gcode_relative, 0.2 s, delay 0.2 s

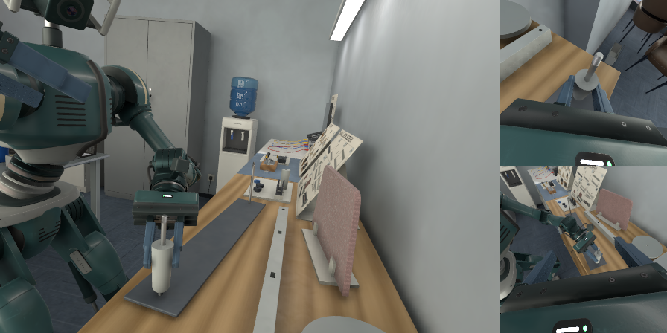R 316 -299 320, 40 80 -44, 92 -37 15, 110. L 426 -213 74, 32 -75 -57, -92 -39 0, 32. Base. Camera 615 -601 337, -16 96 -22, 98 19 11

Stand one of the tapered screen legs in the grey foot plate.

T2 G91 G1 X0.0 Y0.1 Z-3.1 A0.0 B0.0 C0.0 S26.5
